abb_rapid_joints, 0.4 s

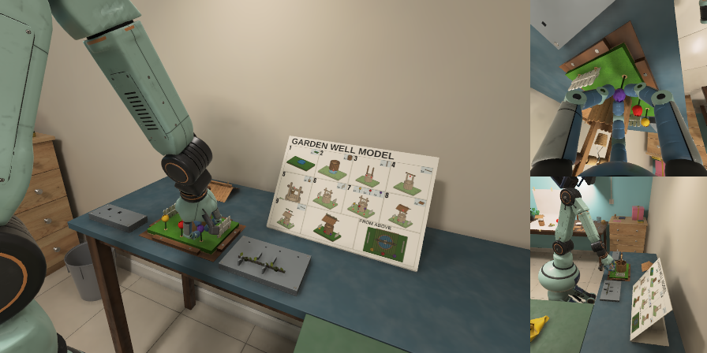R joints 20 3 142 -104 -22 -28, 350 -49 62, 40 19 -90, -46 89 -1, 18, tips 0 -16 147, 15 9 147, -15 8 147. Torso joints 184. Base. Camera -148 -398 454, 87 31 -37, 35 -94 4
MoveAbsJ [19.7,3.1,141.6,-103.8,-22.5,-27.7], vmax, fine, tool0;
g_MoveTo 17.7;
Set_thumb [0.0,-15.6,147.0];
Set_index [15.3,9.2,146.7];
Set_middle [-14.9,8.2,147.0];
Set_torso [183.8];
Set_base [0.0,0.0,0.0];

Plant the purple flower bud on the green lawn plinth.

MoveAbsJ [19.6,3.6,141.7,-102.4,-22.3,-29.2], vmax, fine, tool0;
g_MoveTo 16.4;
Set_thumb [0.0,-15.5,146.2];
Set_index [15.3,9.4,146.5];
Set_middle [-14.9,8.4,146.8];
Set_base [0.2,0.0,0.0];
